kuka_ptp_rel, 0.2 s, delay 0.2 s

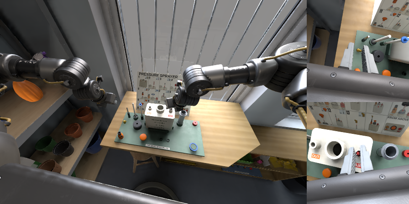R joints 101 10 -107 110 -64 -26 -15, 549 -16 220, 49 21 -85, 40 -92 0, 12. L joints 107 53 -111 133 -71 -28 -13, 503 319 236, 52 0 -85, -1 -100 0, 19. Torso joints 790. Base. Camera 129 14 686, 67 12 -73, 18 -98 0

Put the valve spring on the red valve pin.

R: PTP_REL {A1 0.53, A2 0.03, A3 0.38, A4 0.14, A5 -0.38, A6 0.54, A7 0.25}
R: GRIP(9.0)
L: PTP_REL {A1 0.07, A2 0.02, A3 0.00, A4 0.16, A5 -0.08, A6 -0.02, A7 0.15}
